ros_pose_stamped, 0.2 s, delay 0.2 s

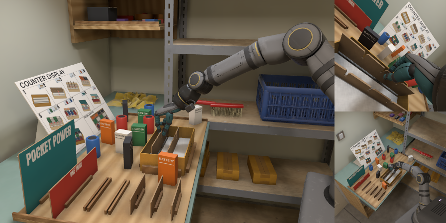R 631 -108 87, 8 4 -100, 98 20 8, 0, tips 13 35 105, 14 46 106, 5 37 56. Base. Camera 189 664 461, 46 -83 -32, -88 -48 1
pose: {position: {x: 0.6311, y: -0.1081, z: 0.0872}, orientation: {x: 0.629, y: 0.776, z: 0.039, w: 0.019}}
gripper: {position: 0.0000}
thumb: {thumb_x: 0.0129, thumb_y: 0.0345, thumb_z: 0.1051}
index: {index_x: 0.0138, index_y: 0.0458, index_z: 0.1058}
middle: {middle_x: 0.0054, middle_y: 0.0369, middle_z: 0.0561}
base: {forward: 0.0000, left: 0.0000, turn_left: 0.000}

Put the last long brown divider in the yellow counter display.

pose: {position: {x: 0.6313, y: -0.1085, z: 0.0740}, orientation: {x: 0.630, y: 0.776, z: 0.039, w: 0.014}}
thumb: {thumb_x: 0.0143, thumb_y: 0.0414, thumb_z: 0.1031}
index: {index_x: 0.0140, index_y: 0.0399, index_z: 0.1042}
middle: {middle_x: 0.0054, middle_y: 0.0369, middle_z: 0.0568}
base: {forward: 0.0001, left: 0.0003, turn_left: 0.000}
